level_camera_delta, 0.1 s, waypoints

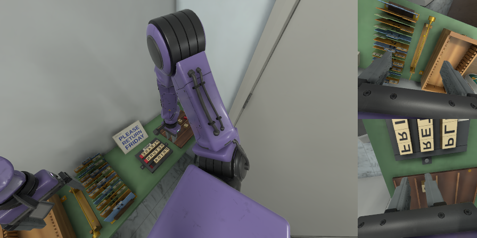R -42 576 403, -1 100 0, -80 -1 60, 30. L -344 420 66, 0 100 0, -53 0 -85, 94. Base. Head -58 46. Camera 632, 0 72 69, 100 0 0

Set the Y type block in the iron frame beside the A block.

R555501579500505498500 L500500500 B500500500 E502500
